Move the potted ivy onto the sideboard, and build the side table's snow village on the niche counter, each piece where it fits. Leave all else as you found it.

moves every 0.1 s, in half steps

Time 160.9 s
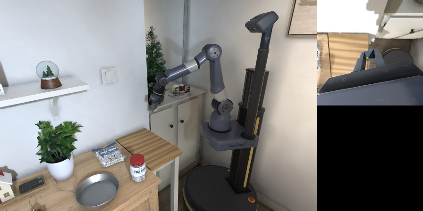C522 R488619540475595521550494586027e578526539

R597496546500482494500
R593500552501486496500
R587502561502490495500
R580500570502494495500
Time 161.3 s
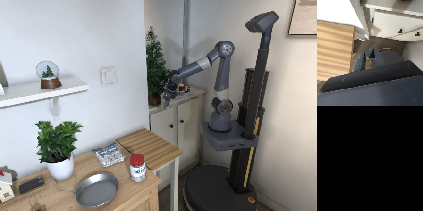C522 R506619549475595519541493591027e597522542

R570498579501500496500
R562496586501504497500
R555494591501510497500
R548490595502514499500
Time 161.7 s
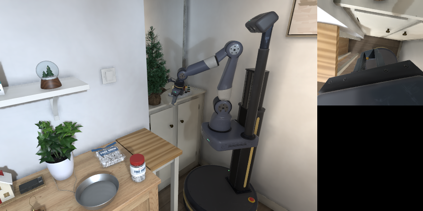C522 R522618569478596519542492590027e609523541

R543486597502516499500
R540482601502518499500
R538478603502520499500
R539476599503520501500
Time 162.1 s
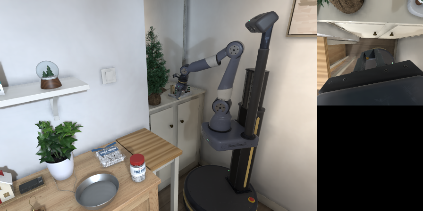C522 R532614590480596522553492585027e610523538

R536474602503520501500
R532472603503520501500
R526472603503518501500
R519470603503516503500
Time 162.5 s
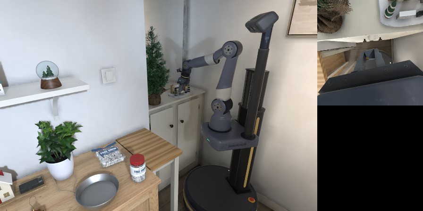C522 R539609611482595525564492577027e605522539

R507468606502514506500
R495468606502514506500
R479474603502512506500
R463478600500508506500
